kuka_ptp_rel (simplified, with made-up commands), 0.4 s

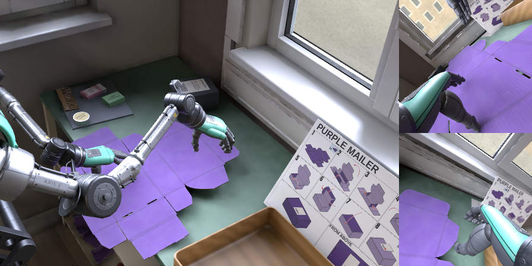R joints 50 13 -32 71 12 -75 44, 661 -136 181, 2 11 -99, 96 -28 -1, 63, tips 15 10 125, 21 88 126, 4 89 125, -12 90 122, -27 92 108. L joints 42 34 -89 104 -20 -67 92, 436 34 27, 33 -1 -94, -94 10 -33, 96, tips 15 13 123, 21 -106 124, 4 -107 125, -13 -107 122, -28 -104 102. Torso joints 291. Base. Camera -31 -1057 1141, 45 64 -62, 83 -55 5

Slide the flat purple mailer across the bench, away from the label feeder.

R: PTP_REL {A1 3.63, A2 -3.26, A3 0.44, A4 -12.42, A5 2.58, A6 4.10, A7 -3.38}
R: GRIP(69.1)
L: PTP_REL {A1 -2.23, A2 -0.34, A3 -1.89, A4 -1.17, A5 -11.21, A6 -1.80, A7 5.60}
SET_torso({t1 0.9})
